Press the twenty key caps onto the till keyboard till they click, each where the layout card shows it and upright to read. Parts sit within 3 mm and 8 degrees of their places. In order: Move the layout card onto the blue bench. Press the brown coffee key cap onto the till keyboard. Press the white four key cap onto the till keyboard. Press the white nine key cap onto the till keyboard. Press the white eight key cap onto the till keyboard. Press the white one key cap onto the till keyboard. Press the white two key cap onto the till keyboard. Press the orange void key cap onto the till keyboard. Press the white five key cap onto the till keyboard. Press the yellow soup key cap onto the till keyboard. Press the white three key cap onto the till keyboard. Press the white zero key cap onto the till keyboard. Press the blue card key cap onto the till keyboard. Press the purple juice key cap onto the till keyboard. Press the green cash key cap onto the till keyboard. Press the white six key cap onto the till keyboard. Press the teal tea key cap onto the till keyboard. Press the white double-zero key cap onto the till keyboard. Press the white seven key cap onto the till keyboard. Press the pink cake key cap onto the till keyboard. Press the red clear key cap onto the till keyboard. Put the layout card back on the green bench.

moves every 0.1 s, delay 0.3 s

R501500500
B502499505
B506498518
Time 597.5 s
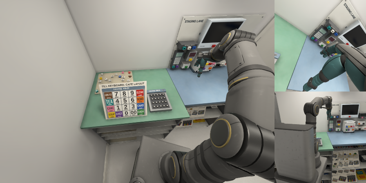C550 R585578354500600500526500597081t513490603i518589604m503590605e550546258

R501500501 B511496534
B517494550
B521493561
B523493568
B523493569
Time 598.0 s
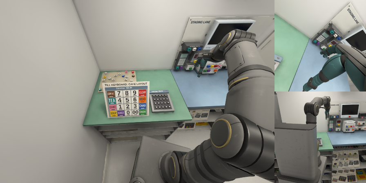C550 R585578354500600500526500597081t513490603i518589604m503590605e550546258

B522493565
B519493555
B514495542
B508497525
hold
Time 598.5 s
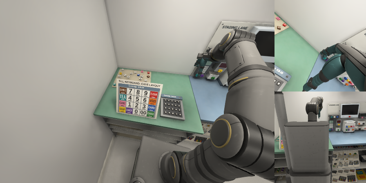C551 R585578354500600500526500597081t513490603i518589604m503590605e550546257

hold
hold
hold
hold
R492502501498500501500t500505501i500495501m500495500
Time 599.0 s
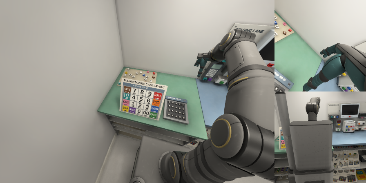C550 R585578354500600500526500597081t513490603i518589604m503590605e550546258

R481504502496500501500t500510501i500490501m500489500
R464508504493500502500t500511501i500488501m500488500
R450511505490500503500t500512500i500489500m500488500
R438515506487500504500t500511500i500489500m500488500
R430516507485500504500t500511500i500489500m500488500
R426517507485500504500t500502500i500497500m500495500
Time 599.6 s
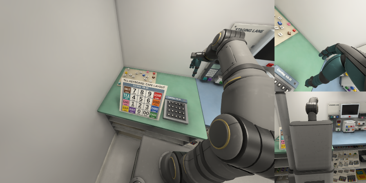C550 R574581355498600492526508596062t513502605i518576606m503577605e549546259

R425517507485500504500t500510499i500496499m500498499
R426517507485500505500t500501500i500497500m500498500
R427518507485499505500t500504500i500495500m500496500
R432517507486499504500t500506500i500495500m500498500
R439515506487500504500t501520496i500488498m500494499
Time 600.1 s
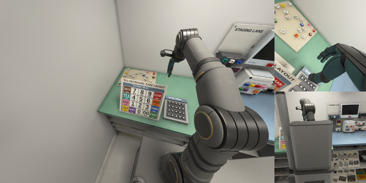C550 R538589357491594468525533591040t513513604i518565605m503566605e545549269

R452511504490500503500t500502500i500498500m500499500
R466508502493500503500t500496500i500503500
R482504501496500502500i500506501m500501501
R493502501
hold
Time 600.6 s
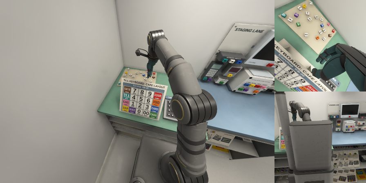C551 R516594359488587453523548585028t513521604i518559605m504562605e537556283

R501500500
hold
hold
hold
R502499500
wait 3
R498509493t500502501i500497500m500497500
R495519487t500504501i500495500m500495500
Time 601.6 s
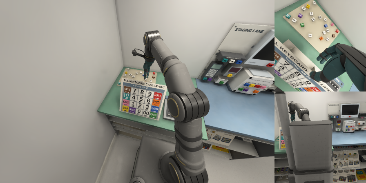C550 R514595359487587452522550584033t513517604i518562605m503563606e537557285

R494525484t500500501i500499500m500499500
R495524485t500509498i500494499m500496499
R498518489t500502500i500499500m500499500
R499511493t501509498i500494499m500496499
R500505497t500498500i500501500m500499500
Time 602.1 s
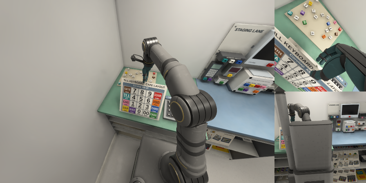C550 R512602354487587452522550584026t513520605i518559605m504559605e537554279

Rm500501500
Rm500501501
Rm500501500
hold
Rt500502500i500498500m500497499
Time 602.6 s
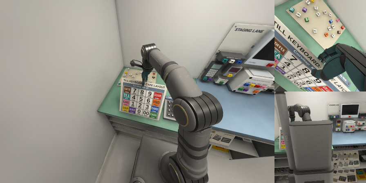C550 R511605352487587452522550584024t513521604i518557605m504558605e538553277

Rt500504500i500496500m500495500
Ri500496500
Rt500503500i500496500m500496500
Rt500503500i500496500m500495500
Ri500496500m500495500
Rt500503500i500496500m500495500
Rt500503500i500495500m500495500
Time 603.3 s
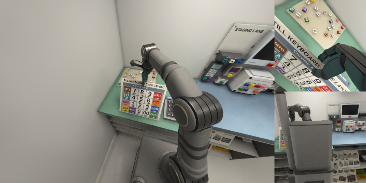C550 R511605352487587452522550584014t513526604i518552605m504551605e538553277

Rt500503500i500495500m500495500
Rt500503500i500495500m500495500
Rt500503501i500495500m500501500
Rt500503501m500502500
Rt500504498i500496498m500497498
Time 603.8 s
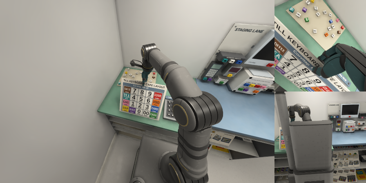C550 R511605352487587452522550584003t513530604i518545605m503544606e538553277

Rt501516493i499488494m500492497
Rt503527486i498481490m501488495
Rt504530483i497480488m501489494
Ri497480489m500489494
Rt504529484
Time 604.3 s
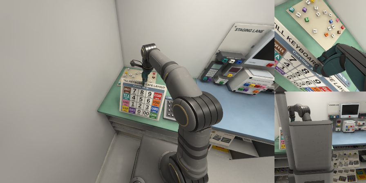C550 R511605352487587452522550584000t513532604i519542605m504543605e538553277

hold
R501495500
R501488500
R501477500
R501467500
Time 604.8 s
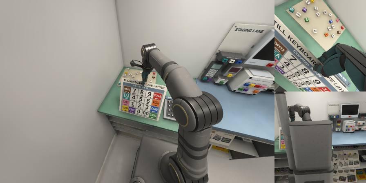C550 R511605352487587452522550584000t513533604i518542605m504542605e538553277

R502461500
R503462500
R509474499
R517487498
R531495496
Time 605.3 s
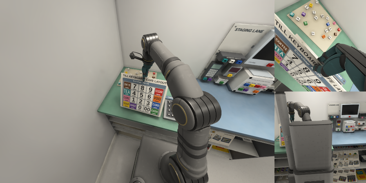C550 R511592352487587452522550584000t514533604i518542605m504542605e537553279

R543497494
R553497492
R559497491
R562498491
R563498491
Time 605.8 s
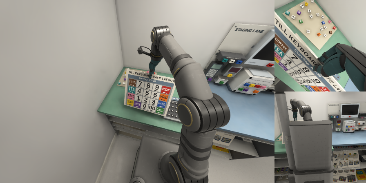C550 R525588350487587452522550584000t514532604i518542605m504542605e542551275

R563497491
R563497491
R563497491
R563497491
R562497491
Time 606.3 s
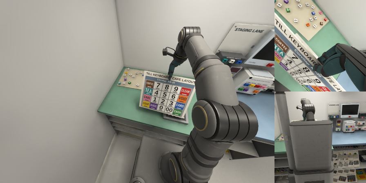C550 R553587346487587452522550584000t514532604i518542605m504542605e548549270

R562497492
R558498492
R552498493
R541498494
R529498496
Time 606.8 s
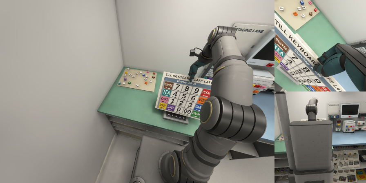C550 R580586342486587452522550584000t514532604i518542605m504542605e554550272

R516499497
hold
hold
hold
hold
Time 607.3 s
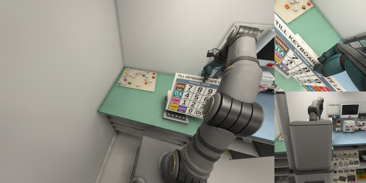C550 R592586340487587452522550584000t514532604i518542605m504542605e557552275

hold
hold
R500500501
Rt503529484i498481489m500489493
hold
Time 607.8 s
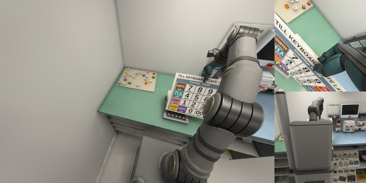C550 R592586340487587452522550584000t514532604i518542605m504542605e557552275

hold
hold
B501495500
B501485501
B502474501
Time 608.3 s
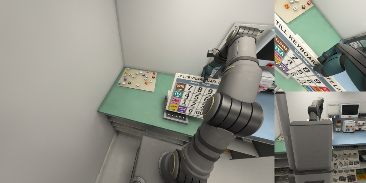C550 R592586341487587452522550584000t513532604i518542605m504541604e557552275

B503463500
B503454500
B504446500
R501499499 B505440500
B505435500
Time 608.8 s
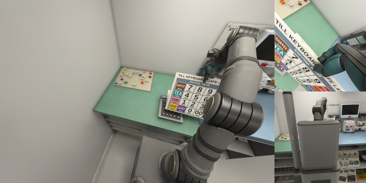C551 R593586341487587452522550584000t513532604i518542605m504541604e558552275

B505431500
B505430501
B505430501
B505433500
B505437500
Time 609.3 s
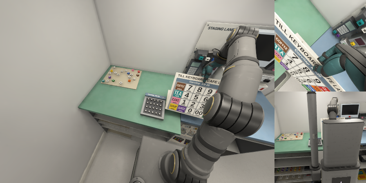C550 R592586341487587452522550584000t513532604i518542605m504541604e557552275

B505443500
B504450500
B503458500
B502468500
B501479500
